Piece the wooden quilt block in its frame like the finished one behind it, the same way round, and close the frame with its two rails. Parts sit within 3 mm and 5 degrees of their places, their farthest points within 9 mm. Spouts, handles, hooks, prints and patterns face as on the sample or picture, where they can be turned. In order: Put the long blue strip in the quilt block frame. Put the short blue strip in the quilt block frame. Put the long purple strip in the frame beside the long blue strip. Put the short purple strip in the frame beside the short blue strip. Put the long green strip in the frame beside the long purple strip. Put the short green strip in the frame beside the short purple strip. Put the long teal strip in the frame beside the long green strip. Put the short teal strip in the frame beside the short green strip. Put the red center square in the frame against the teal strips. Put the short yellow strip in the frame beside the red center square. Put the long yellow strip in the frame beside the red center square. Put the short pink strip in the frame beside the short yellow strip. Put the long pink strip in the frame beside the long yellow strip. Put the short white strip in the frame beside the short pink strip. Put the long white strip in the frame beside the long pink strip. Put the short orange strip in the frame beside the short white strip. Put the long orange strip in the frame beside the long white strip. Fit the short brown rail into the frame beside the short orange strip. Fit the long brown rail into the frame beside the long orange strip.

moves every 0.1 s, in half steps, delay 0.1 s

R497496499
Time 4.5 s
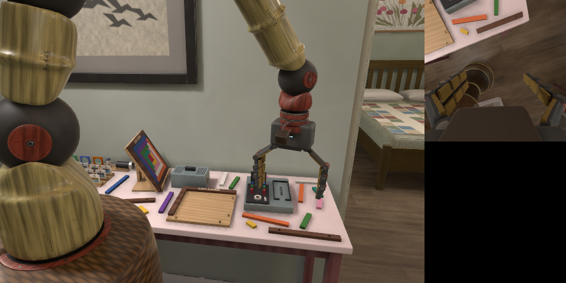C519 R545591412500600500588500453132e480444383

B502499500
B507498501
B515496502
B522494504
B529491505
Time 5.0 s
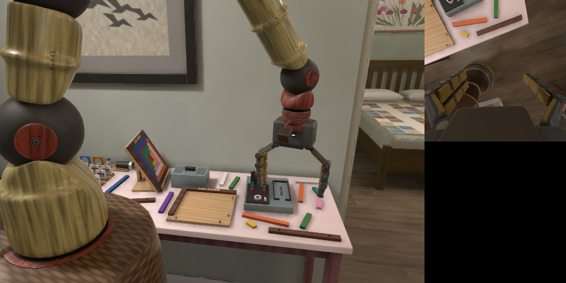C519 R548590415500600500588500453132e482444386

B534490505
B538489505
B540488506
B541488506
B540488506
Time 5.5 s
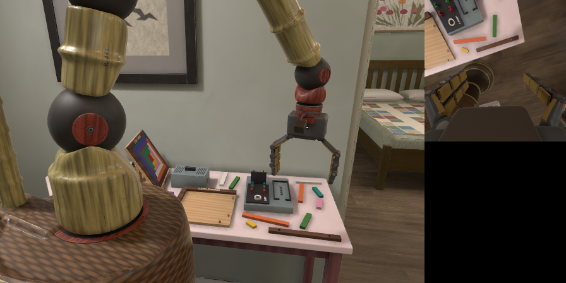C519 R561591432500600500589500455132e494444400

B538489506
B535490506
B530492505
B524493503
B517495502
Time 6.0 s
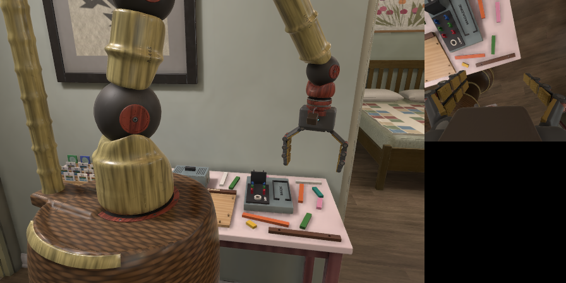C519 R572591448500600500590500456132e506444416

B509497501
hold
hold
hold
hold
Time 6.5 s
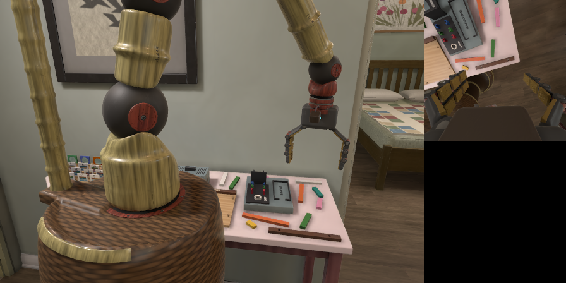C519 R574590450500600500590500457132e509444419

hold
hold
hold
R495494498e498506501
Re496508499
